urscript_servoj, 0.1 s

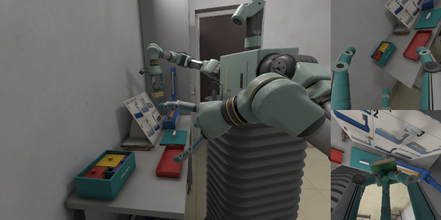R joints 129 69 -112 106 -121 130 -72, 398 -434 1158, -3 -3 -100, -50 -86 4, 11, tips 0 -14 146, 11 7 146, -11 7 145. L joints 7 55 15 130 -108 79 -138, 426 243 1114, 53 -73 -43, -83 -55 -11, 142, tips 0 82 147, 71 -41 147, -71 -41 147. Torso joints 424. Base. Camera 537 666 1279, -16 -96 -24, -98 18 -6
servoj([2.2586, 1.2090, -1.9616, 1.8451, -2.1138, 2.2733, -1.2516]) # right
rq_move(236) # right
set_thumb([0.000, -0.014, 0.146]) # right
set_index([0.011, 0.007, 0.146]) # right
set_middle([-0.011, 0.007, 0.145]) # right
servoj([0.1233, 0.9517, 0.2568, 2.2716, -1.8772, 1.3745, -2.4042]) # left
rq_move(0) # left
set_thumb([0.000, 0.082, 0.147]) # left
set_index([0.071, -0.041, 0.147]) # left
set_middle([-0.071, -0.041, 0.147]) # left
set_torso([0.424])
set_base([0.000, 0.000, 0.0000])

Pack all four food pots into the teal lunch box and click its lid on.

servoj([2.2627, 1.2095, -1.9614, 1.8525, -2.1156, 2.2782, -1.2496]) # right
rq_move(255) # right
set_thumb([0.000, 0.006, 0.134]) # right
set_index([-0.011, -0.009, 0.129]) # right
set_middle([0.011, -0.008, 0.128]) # right
servoj([0.1155, 0.9516, 0.2666, 2.2738, -1.8725, 1.3749, -2.4079]) # left
set_base([0.013, 0.038, 0.0968])
